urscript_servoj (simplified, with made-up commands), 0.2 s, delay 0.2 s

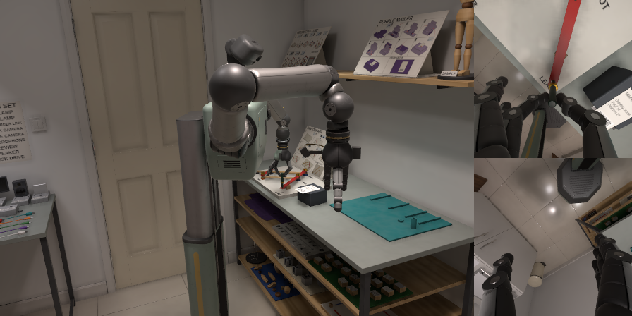R joints 163 60 -142 130 -84 32 55, 379 -346 418, 0 -1 -100, 0 100 -1, 126, tips 0 -75 145, 23 74 147, 0 74 147, -23 74 147. L joints 27 116 -87 100 -32 14 -108, 134 689 129, -3 1 -100, 98 -20 -4, 7, tips 0 13 144, 23 -78 145, 0 -12 146, -23 -78 145. Torso joints 837. Base. Camera 332 -1327 800, -21 94 -27, 98 20 -5
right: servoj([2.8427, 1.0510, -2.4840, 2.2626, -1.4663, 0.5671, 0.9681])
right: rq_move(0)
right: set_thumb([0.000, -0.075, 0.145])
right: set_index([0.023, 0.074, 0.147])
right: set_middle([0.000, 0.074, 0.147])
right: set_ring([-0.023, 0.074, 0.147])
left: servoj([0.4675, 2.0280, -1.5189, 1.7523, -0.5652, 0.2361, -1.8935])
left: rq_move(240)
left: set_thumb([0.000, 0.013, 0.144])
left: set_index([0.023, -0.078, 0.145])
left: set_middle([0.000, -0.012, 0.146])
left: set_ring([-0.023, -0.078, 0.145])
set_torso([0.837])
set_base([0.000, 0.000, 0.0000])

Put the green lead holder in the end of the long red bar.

left: servoj([0.4639, 1.9885, -1.5441, 1.7278, -0.5353, 0.2200, -1.8893])
left: rq_move(255)
left: set_thumb([0.000, 0.002, 0.140])
left: set_middle([0.000, 0.005, 0.138])
set_base([0.000, 0.000, 0.0003])
